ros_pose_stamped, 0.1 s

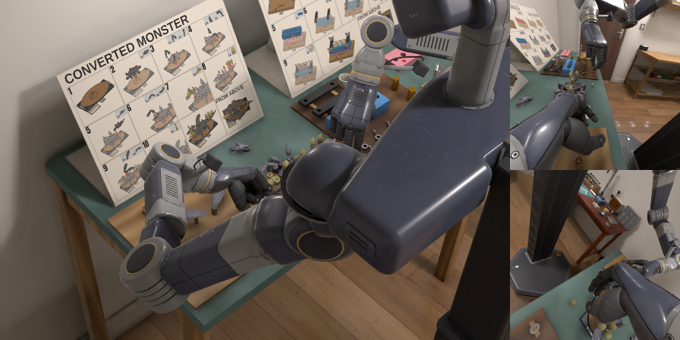R 357 -190 114, 0 0 -100, -42 91 0, 16, tips 15 31 124, 24 62 125, 7 62 126, -10 40 66, -21 39 60. L 367 52 79, -69 -16 -70, -23 97 0, 13, tips 15 -27 125, 15 -67 126, 7 -44 74, -10 -40 66, -21 -39 60. Base. Camera -402 787 1345, 50 -46 -73, -66 -75 1
right_pose: {position: {x: 0.3574, y: -0.1902, z: 0.1141}, orientation: {x: -0.217, y: 0.976, z: -0.001, w: 0.002}}
right_gripper: {position: 0.0161}
right_thumb: {thumb_x: 0.0148, thumb_y: 0.0313, thumb_z: 0.1245}
right_index: {index_x: 0.0235, index_y: 0.0623, index_z: 0.1251}
right_middle: {middle_x: 0.0068, middle_y: 0.0625, middle_z: 0.1256}
right_ring: {ring_x: -0.0097, ring_y: 0.0397, ring_z: 0.0655}
right_little: {little_x: -0.0213, little_y: 0.0392, little_z: 0.0598}
left_pose: {position: {x: 0.3673, y: 0.0525, z: 0.0792}, orientation: {x: 0.106, y: -0.916, z: 0.046, w: 0.383}}
left_gripper: {position: 0.0135}
left_thumb: {thumb_x: 0.0151, thumb_y: -0.0267, thumb_z: 0.1247}
left_index: {index_x: 0.0150, index_y: -0.0667, index_z: 0.1256}
left_middle: {middle_x: 0.0066, middle_y: -0.0436, middle_z: 0.0738}
left_ring: {ring_x: -0.0097, ring_y: -0.0401, ring_z: 0.0661}
left_little: {little_x: -0.0210, little_y: -0.0391, little_z: 0.0597}
base: {forward: 0.0000, left: 0.0000, turn_left: 0.000}

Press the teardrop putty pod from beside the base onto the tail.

right_pose: {position: {x: 0.3542, y: -0.1907, z: 0.0796}, orientation: {x: -0.272, y: 0.962, z: 0.000, w: 0.002}}
right_gripper: {position: 0.0166}
right_thumb: {thumb_x: 0.0150, thumb_y: 0.0308, thumb_z: 0.1244}
right_index: {index_x: 0.0235, index_y: 0.0624, index_z: 0.1250}
right_middle: {middle_x: 0.0068, middle_y: 0.0626, middle_z: 0.1256}
right_ring: {ring_x: -0.0097, ring_y: 0.0399, ring_z: 0.0650}
right_little: {little_x: -0.0210, little_y: 0.0393, little_z: 0.0594}
left_pose: {position: {x: 0.3673, y: 0.0525, z: 0.0790}, orientation: {x: 0.106, y: -0.916, z: 0.045, w: 0.384}}
left_gripper: {position: 0.0136}
left_thumb: {thumb_x: 0.0152, thumb_y: -0.0266, thumb_z: 0.1248}
left_index: {index_x: 0.0148, index_y: -0.0669, index_z: 0.1256}
left_middle: {middle_x: 0.0066, middle_y: -0.0436, middle_z: 0.0739}
left_little: {little_x: -0.0216, little_y: -0.0391, little_z: 0.0590}
